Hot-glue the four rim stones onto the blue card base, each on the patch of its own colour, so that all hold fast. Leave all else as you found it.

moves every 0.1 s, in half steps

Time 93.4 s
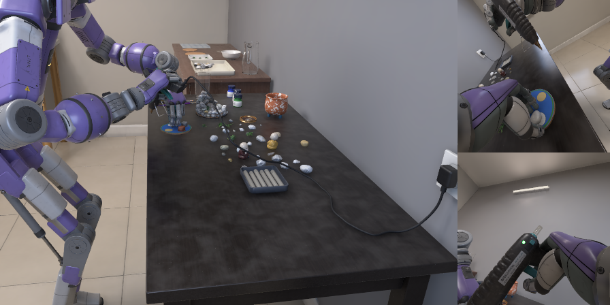C523 R462576558553540575548413512025t515518624i521562626m505555624r488561620e391571453 L456619602500600500460500592035t515480625i524430626m507431625r490459561e382564654

L500492500r500501504
L500472500t500496500
Ri500494498r499502501 L505450498500498500500t500501500i500497500m500497500
L519438493500490500500t500504500i500495500m500495500r500500501
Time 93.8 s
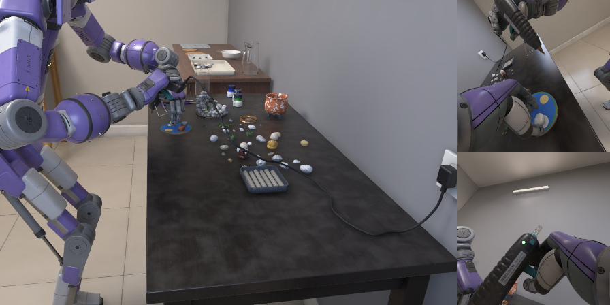C523 R462576558553540575548413512025t515518624i521562625m505555624r488562621e391571453 L456613602500600500460500591034t515478625i524429626m507429626r490460565e382562655

L534442485500480500500
L551460475500472500500
L561482473500468500500
L567490470500464500500
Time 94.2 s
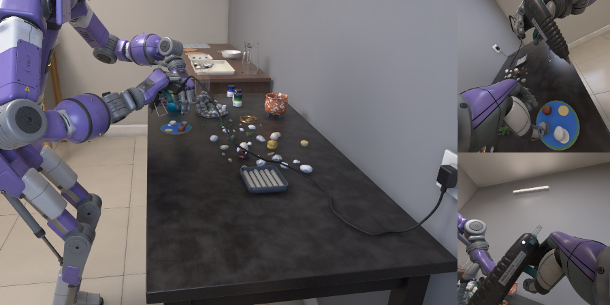C523 R462576558553540575548413512024t515518624i521560625m505555624r487563621e391571453 L466605597500600500444500583042t515482625i524425626m507425626r490460566e389564652

L566492471500464500500
L565492471501464498500
L565492471501464498500
L565490471501464498500
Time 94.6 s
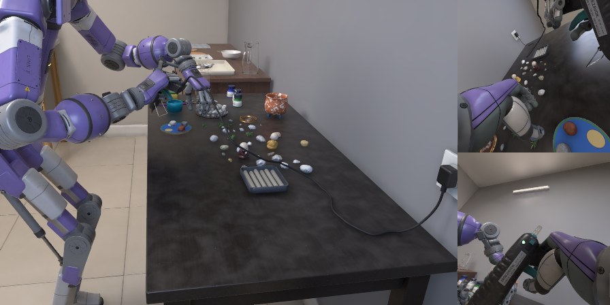C523 R462576558553540575548413512024t515518624i521560625m505555624r487563621e391571453 L480603591500600500424500565042t515482625i524425626m507425626r490460566e399568643

L565490471500464500500
L565492471500464500500
L566492471501464498500
L566492471501464498500
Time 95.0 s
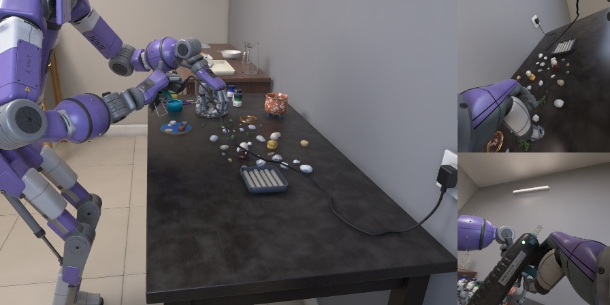C523 R462576558553540575548413512024t515518624i521560625m505555624r487563621e391571453 L493601585499600500410499543042t515482625i524425626m507425626r490460566e409570631

L565490471501466498500
L559492472501468498500
L556492475501468498500
L545494479501474498500
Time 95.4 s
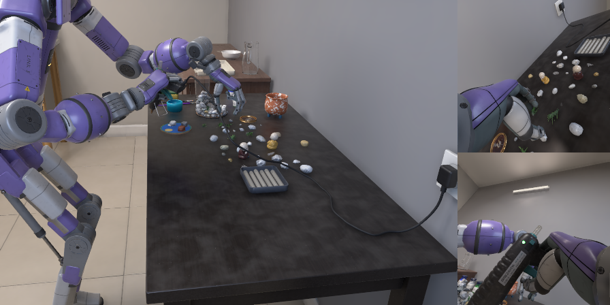C523 R462576558553540575548413512024t515518624i521560625m505555624r487563621e391571453 L506600580500600500402500520042t515482625i524425626m507425626r490460566e419569620

L534494485501482498500e527486475
L517498492500490500500e514490493
hold
hold
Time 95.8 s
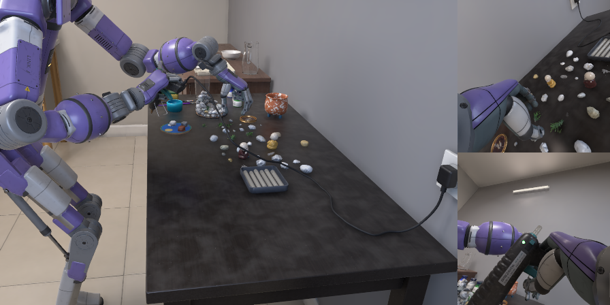C523 R462576558553540575548413512024t515518624i521560625m505555624r487563621e391571453 L511599578500600500401500511042t515482625i524425626m507425626r490460566e423567616

hold
B502499500
B508496500
B519492500
B531486500
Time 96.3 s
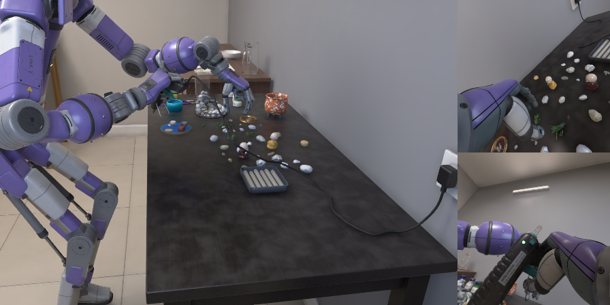C523 R463576557553540575548413512024t515518624i521560625m505555624r487563621e395571452 L512599577500600500401500511042t515482625i524425626m507425626r490460566e426567615

B543481500
B551477500
B557475500
B560474501
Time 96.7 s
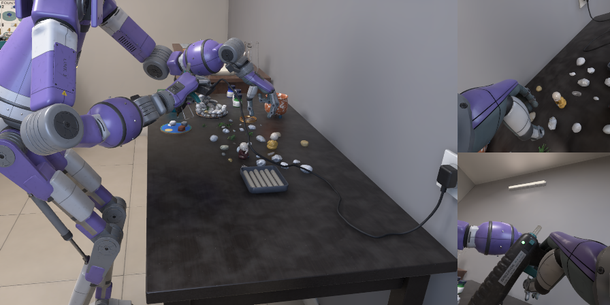C523 R486576551553540575548413512024t515518624i521560625m505555624r487563621e416571446 L535599571500600500401500511042t515482625i524425626m507425626r490460566e447567609

B560474501
B557475500
Rt503511499i500497500r500499500 B552477500
B545480500
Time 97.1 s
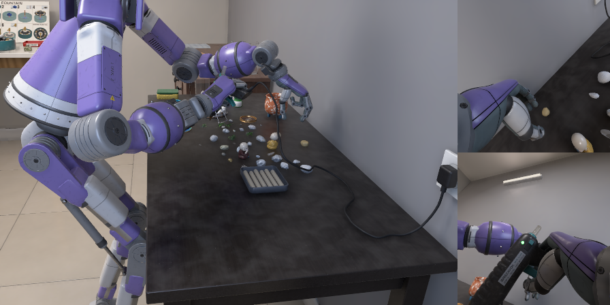C523 R512576544553540575548413512025t515518624i521561625m505555624r487563621e442571439 L561599564500600500401500511042t515482625i524425626m507425626r490460566e473567602

B535485500
B523490500
B510496500
hold
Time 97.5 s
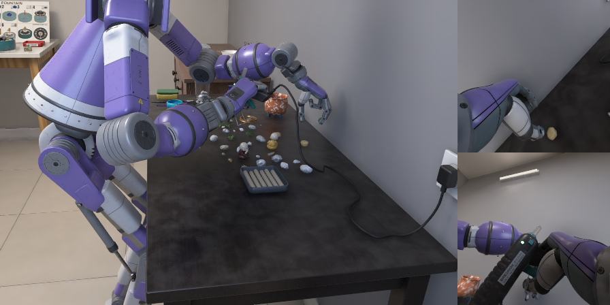C523 R524577541553540575548413512025t516518624i521562626m505555624r487563621e453571436 L573599561500600500401499511042t515482625i524425626m507425626r490460566e484567599

hold
hold
hold
hold
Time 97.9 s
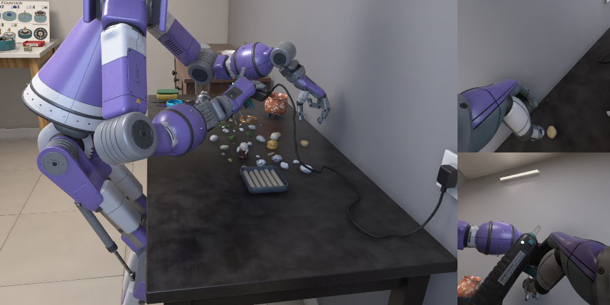C523 R523576541553540575548413512025t516518624i521562626m505555624r487563621e453571436 L572599561500600500401500511042t515482625i524425626m507425626r490460566e484567599

hold
hold
hold
L496526503
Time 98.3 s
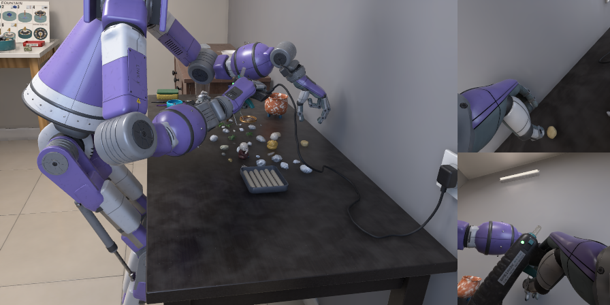C523 R523576541553540575548413512025t516518624i521562626m505555624r487563621e453571436 L572599561500600500401500511042t515482625i524425626m507425626r490460566e484567599

L490554507
L489580510
L492584507
L494576504
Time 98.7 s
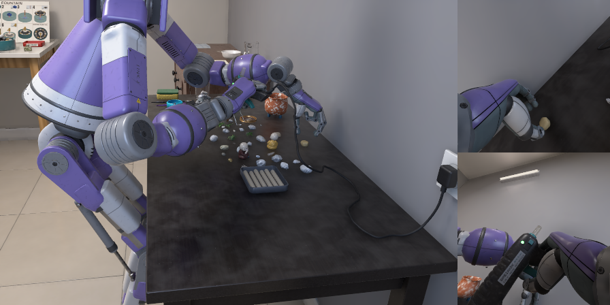C523 R523576541553540575548413512025t516518624i521562626m505555624r487563621e453571436 L571611563500600500401500511042t515482625i524425626m507425626r490460566e479571599

Rt501511499r501499500 L497552501
L498528499
hold
L498504499
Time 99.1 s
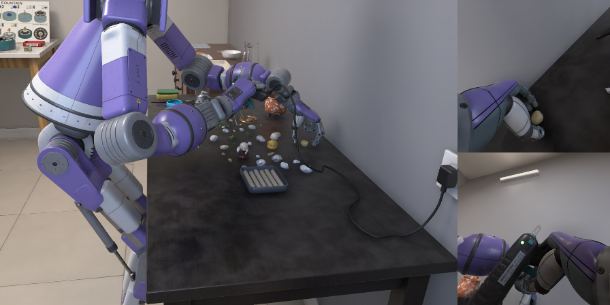C523 R523576541553540575548413512026t515518624i521562626m505555624r488562621e453571436 L570620563500600500401500511043t514482625i524425626m507425625r490460566e478572598

Lt501494500i500504500m500503500
Lt501492500i500506500m500505500
Lm500506500
Lt501492499i500506500m500506500
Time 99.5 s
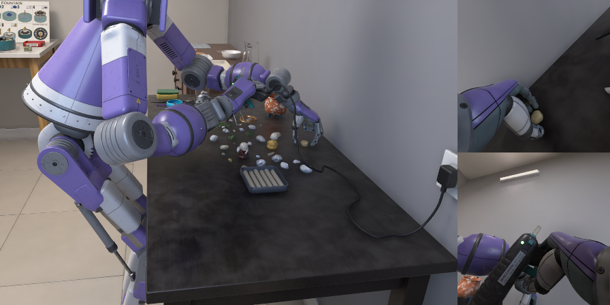C523 R523576541553540575548413512026t515518624i521562626m505555624r488562621e453571436 L570620563500600500401500511035t514479625i524430626m507429626r490460566e478572598

Lt501492499i500506500m500506500
Lt500492499i500506500m500506500
Li500507500m500506500
Lt500496500i500507500m500506500
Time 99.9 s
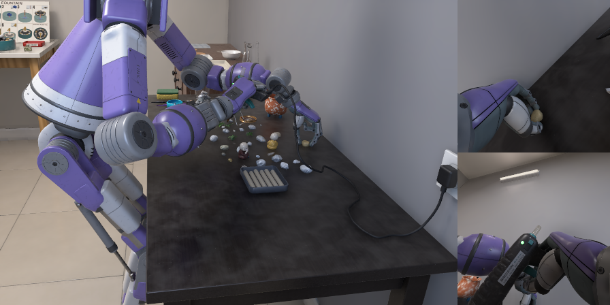C523 R523576541553540575548413512026t515518624i521562626m505555624r488562621e453571436 L570620563500600500401500511023t515472624i524434626m507435626r490460566e478572598

Lt500499500i500503499m500501499
Lt501493498i499504498m499503498r500500499
Lt502487496i499506497m499505497r500500497
Lt502484496i499507498m499507498
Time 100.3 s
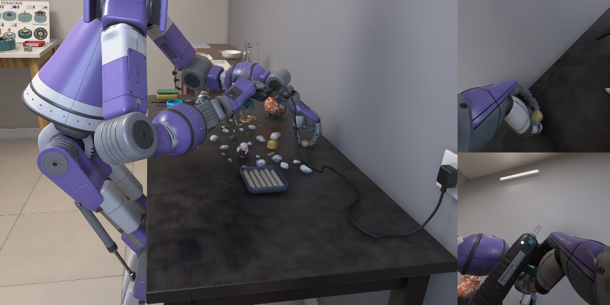C523 R523576541553540575548413512026t515518624i521562626m505555624r488562621e453571436 L570620563500600500401500511020t515472624i524436626m506438625r490460565e478573598

Li499508498m500505498r500500497
Lt501487497r500500497
Lm500504498
Li498509497r500500497
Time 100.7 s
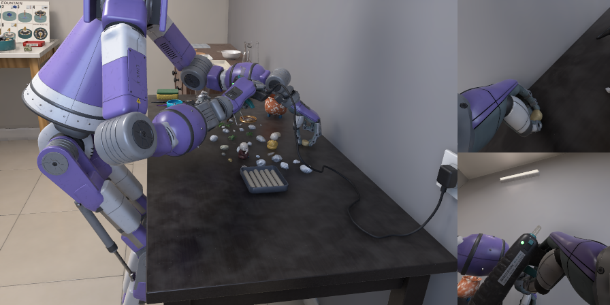C523 R523576541553540575548413512026t515518624i521562626m505555624r488562621e453571436 L570620563500600500401500511017t515469624i524437625m506439625r490460561e478573598

hold
Rt503513498i499493498 L500500500r500499497
Rt503515498i499492498m500499500 L499476502500502500500
Rr500499499 L496452505500504500500
L487440518500514500500r500499498
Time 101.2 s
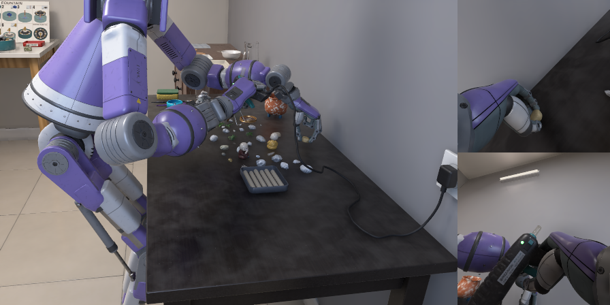C523 R523576541553540575548413512023t516519624i521560625m505554624r488562621e453571436 L570615563500600500401500512017t514470624i524437625m506439624r490459558e478572599

Rt502514498 L475446535500528500500
L466460548500536500500
R503500504 L463474551499538502500r500499499
R517504521500504500500 L461480550499540502500
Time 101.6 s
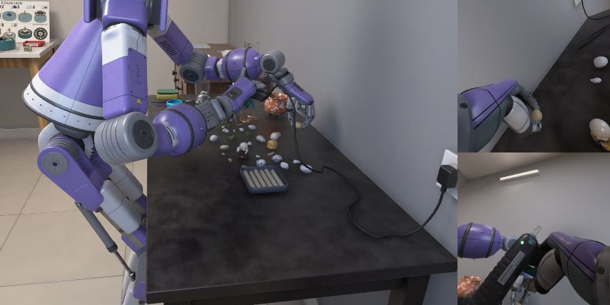C523 R523576541553540575548413512023t515520624i521560625m505554624r488561620e453572436 L563607572500600500406500534017t514470624i524437625m506439624r490458556e474569612

R533508542499510502500 L461480550499540502500
R550512563499516502500 L462480553500540500500
R561516577501518503500 L462480553500540500500
R567518584501520503500 L461480550499540502500
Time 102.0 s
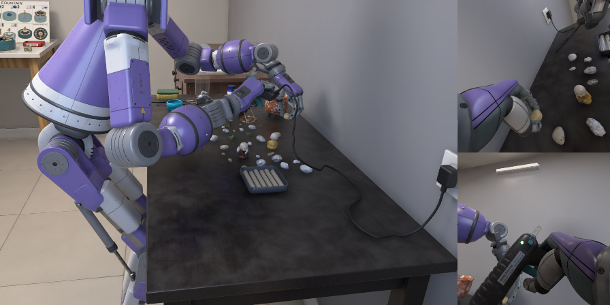C523 R533579553560540569549413507023t515520624i521560625m505554624r488561620e453583454 L555602582501600501420500560017t514470624i524437625m506439624r490457555e469565625

R565518583499518502500 L463480551499540502500
R554514569499516502500 L462478553499540502500
R539510549500512500500 L463480551499540502500
R519506526 L464480549499538502500
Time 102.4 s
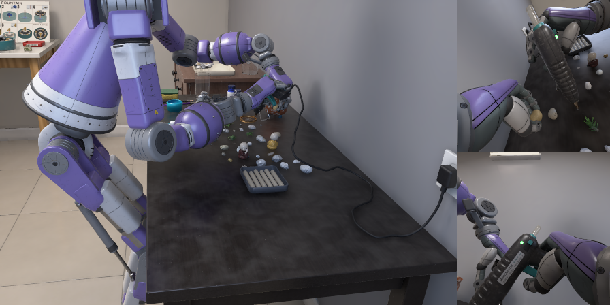C523 R545582567567540562550414501023t515520624i521560625m505554624r488561620e459588475 L547598593500600500441500580017t514470624i524437625m506439624r490457555e465559633

L465480546500536500500
R500500500499500502500 L471484539500530500500
L478488529500524500500
L489494515
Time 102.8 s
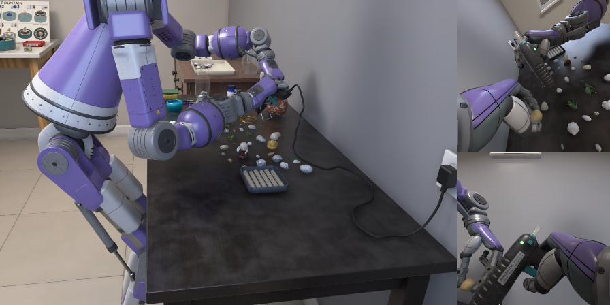C523 R546582569568540562550414501023t515520624i521560625m505554624r488561620e459588477 L541595601501600500460500591017t514470624i524437625m506439624r490457555e463555638

hold
L500500500501500503500
hold
Lt502487496m501503499
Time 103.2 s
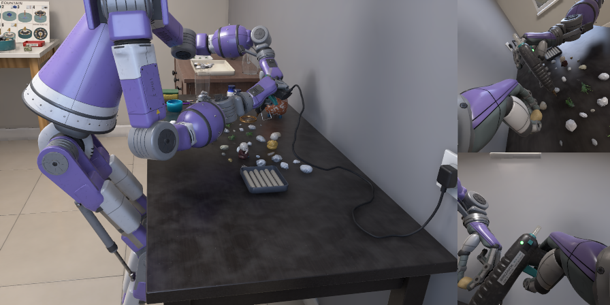C523 R546582569568540562551414501023t515520624i521560625m505554624r488561620e459588477 L541594602500600500461500592017t514470624i524437625m506439624r490457555e463555638

hold
hold
L498500499
hold
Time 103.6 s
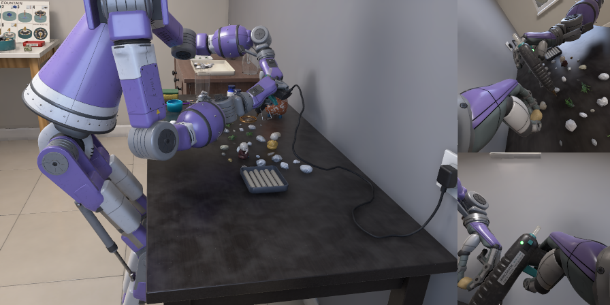C523 R546582568568540562551414501023t515520624i521560625m505554624r488561620e459588477 L541594601500600500461500592017t514469624i524437625m507438625r490457555e463555638

hold
hold
B497501500
B489502500
